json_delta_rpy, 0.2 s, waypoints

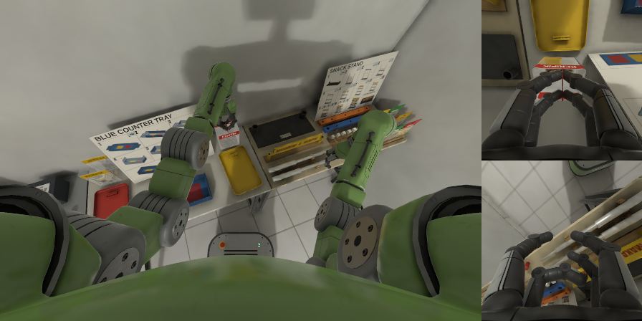R 430 -400 159, 0 0 -100, 26 97 0, 26, tips 18 -21 146, 18 22 146, -18 17 145, -18 22 97. L 627 66 176, -2 1 -100, -34 94 1, 0, tips 19 7 146, 18 -6 146, -18 -4 147, -18 9 147. Base. Head 0 62. Camera 100 -2 812, 47 0 -88, 0 -100 0

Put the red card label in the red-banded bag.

{"right": {"position": {"x": -1.4, "y": 0.7, "z": 0.9}, "rotation": {"roll": 0.1, "pitch": 0.0, "yaw": 0.0}, "thumb": {"thumb_x": 0.5, "thumb_y": 0.2, "thumb_z": 0.2}, "index": {"index_x": 0.0, "index_y": -0.5, "index_z": 0.7}, "middle": {"middle_x": 1.0, "middle_y": 0.1, "middle_z": 0.3}, "ring": {"ring_x": 0.0, "ring_y": 0.1, "ring_z": -0.1}}, "left": {"position": {"x": 20.8, "y": 1.3, "z": 1.6}, "rotation": {"roll": -0.3, "pitch": -1.4, "yaw": 0.0}, "grip": 0.01, "thumb": {"thumb_x": 0.0, "thumb_y": -6.2, "thumb_z": -2.9}, "index": {"index_x": 0.0, "index_y": 9.0, "index_z": -4.1}, "middle": {"middle_x": 0.0, "middle_y": 9.0, "middle_z": -4.2}, "ring": {"ring_x": 0.0, "ring_y": -8.3, "ring_z": -3.2}}, "base": {"forward": -0.4, "left": 0.4, "turn_left": 0.0}}
